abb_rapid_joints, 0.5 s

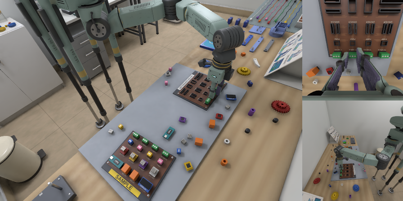R joints -49 96 91 83 84 90 148, 805 70 46, 0 0 -100, 5 100 0, 21. Torso joints 614. Base. Camera 931 -441 570, -47 47 -75, 78 61 -10
MoveAbsJ [-48.7,95.8,90.8,83.4,84.2,89.8,148.3], vmax, fine, tool0;
g_MoveTo 20.9;
Set_torso [613.7];
Set_base [0.0,0.0,0.0];

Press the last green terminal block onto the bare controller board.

MoveAbsJ [-48.8,95.9,90.6,83.4,84.0,90.0,148.3], vmax, fine, tool0;
g_MoveTo 31.1;
Set_base [0.1,0.0,0.0];
